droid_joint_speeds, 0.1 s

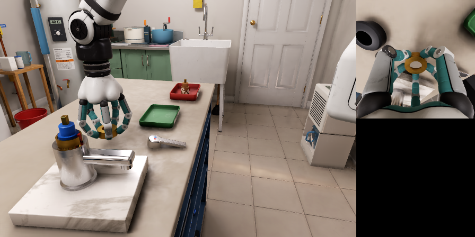R joints -19 54 86 0 41 -167, 630 197 49, 0 0 -100, -99 -10 0, 44, tips 0 -29 145, 28 -9 146, 18 25 145, -18 25 145, -28 -9 145. Torso joints 758. Base. Camera 150 504 333, 56 -71 -43, -79 -61 -1

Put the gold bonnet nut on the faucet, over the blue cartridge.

[0.00, -0.09, 0.03, 0.00, 0.06, 0.00, 0.81, 0.000, 0.000, 0.000, 0.000, 0.000, 0.000, 0.000, 0.000, 0.000, 0.000, 0.000, 0.000, 0.001, -0.003, 0.009, 0.000, 0.000, 0.000, 0.00]
